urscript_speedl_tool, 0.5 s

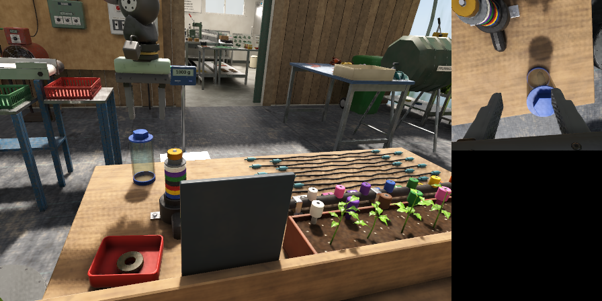R -172 190 590, 0 100 -1, -99 0 -15, 56. Camera 397, 2 42 91, 100 -6 0

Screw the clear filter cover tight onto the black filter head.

speedl(in_tool([-0.096, 0.052, 0.030, 0.02, 0.00, -0.85]), a=5)
rq_move(125)
